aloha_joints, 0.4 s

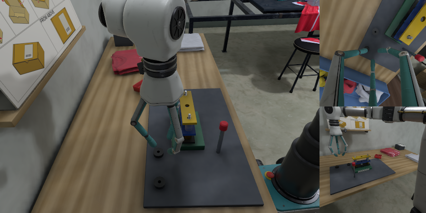R joints 97 1 -94 56 -85 89 60, 601 134 143, -1 0 -100, -100 9 1, 37, tips 0 -26 200, 21 12 199, -21 12 199. Torso joints 315. Camera 625 473 542, -4 -77 -64, -100 8 -4
[1.687, 0.012, -1.638, 0.972, -1.483, 1.554, 1.043, 0.21, 0.000, -0.026, 0.200, 0.021, 0.012, 0.199, -0.021, 0.012, 0.199, 0.315]

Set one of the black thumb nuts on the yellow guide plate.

[1.567, -0.116, -1.688, 0.752, -1.537, 1.445, 0.955, 0.23, 0.000, -0.026, 0.200, 0.023, 0.013, 0.200, -0.022, 0.013, 0.199, 0.315]
